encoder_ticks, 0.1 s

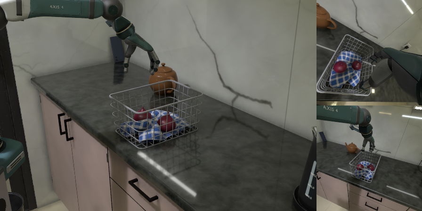R joints 63 10 86 53 4, 320 -476 265, -2 13 -99, 40 -91 -12, 77, tips 15 1 125, 21 93 126, 4 92 126. Torso joints 528. Camera -939 -776 674, 91 17 -39, 18 -98 -2
2767,2165,3030,2655,2094,77,15,1,125,21,93,126,4,92,126,528

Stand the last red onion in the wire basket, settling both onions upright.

done
